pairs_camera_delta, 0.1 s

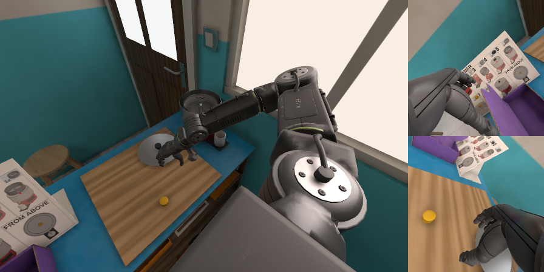R -122 105 622, 0 68 73, -100 0 0, 58, tips 13 4 105, 18 75 106, 3 75 106, -11 75 102, -22 73 92. L -528 250 178, 0 68 73, 73 50 -47, 81, tips 13 10 103, 18 -89 104, 3 -90 105, -11 -90 102, -24 -88 86. Base. Head -47 47. Camera 665, 0 -68 -73

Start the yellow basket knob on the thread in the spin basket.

R: position x=-19 y=+72 z=-9 rotation rx=-0.3 ry=-3.0 rz=-3.3 grip=-1 thumb thumb_x=+0 thumb_y=+0 thumb_z=+0 index index_x=+0 index_y=+0 index_z=+0 middle middle_x=+0 middle_y=+0 middle_z=+0 ring ring_x=+0 ring_y=+0 ring_z=+0 little little_x=-1 little_y=+3 little_z=-1 | L: position x=+0 y=+0 z=+0 rotation rx=+0.1 ry=+0.0 rz=+0.0 | base forward=+0 left=+0 turn_left=+0.0
